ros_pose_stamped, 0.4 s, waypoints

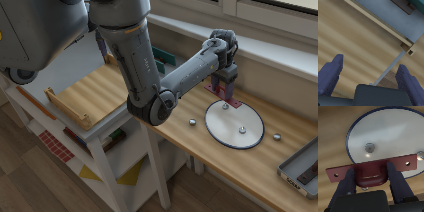R 413 -352 900, 0 0 -100, -52 -86 0, 55. L 454 92 982, 0 0 -100, 0 -100 0, 94. Base. Camera -420 -546 1643, 64 36 -68, 37 -92 -14
right_pose: {position: {x: 0.4134, y: -0.3521, z: 0.9004}, orientation: {x: -0.963, y: 0.268, z: -0.002, w: 0.001}}
right_gripper: {position: 0.0547}
left_pose: {position: {x: 0.4539, y: 0.0923, z: 0.9818}, orientation: {x: 1.000, y: 0.000, z: 0.000, w: 0.000}}
left_gripper: {position: 0.0940}
base: {forward: 0.0000, left: 0.0000, turn_left: 0.000}

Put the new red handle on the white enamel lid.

right_pose: {position: {x: 0.3771, y: -0.4040, z: 0.9014}, orientation: {x: -0.904, y: 0.428, z: -0.003, w: 0.001}}
right_gripper: {position: 0.0448}
left_pose: {position: {x: 0.4537, y: 0.0923, z: 0.9816}, orientation: {x: 1.000, y: 0.000, z: 0.000, w: 0.000}}
base: {forward: -0.0001, left: -0.0002, turn_left: 0.000}
